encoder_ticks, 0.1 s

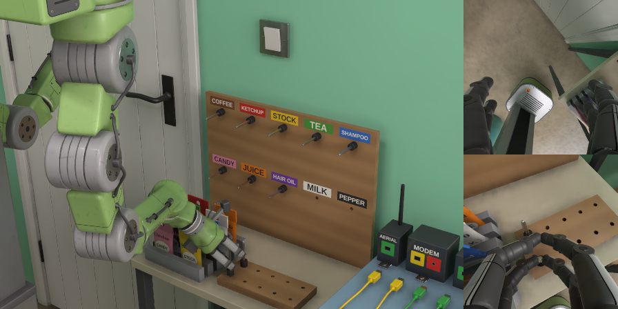R joints -17 -28 32 76 127 66 -47, 475 -198 68, 56 -32 -77, -50 -87 0, 0, tips 18 -5 146, 18 6 146, -18 8 147, -18 -9 147. L joints 10 2 45 71 106 164 -136, 516 274 266, 0 0 -100, 63 -78 0, 126, tips 18 74 147, 18 -74 147, -18 -74 147, -18 74 147. Torso joints 796. Base. Camera -792 -1027 1011, 76 50 -41, 54 -84 -3
1850,1733,2413,2911,3497,2794,1514,0,18,-5,146,18,6,146,-18,8,147,-18,-9,147,2163,2075,2557,2857,3251,3916,505,126,18,74,147,18,-74,147,-18,-74,147,-18,74,147,796,0,0,2048

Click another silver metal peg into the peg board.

1850,1690,2465,2968,3498,2859,1449,0,18,-3,145,18,4,145,-18,2,145,-18,-3,145,2163,2074,2557,2857,3251,3916,505,126,18,74,147,18,-74,147,-18,-74,147,-18,74,147,796,0,0,2048
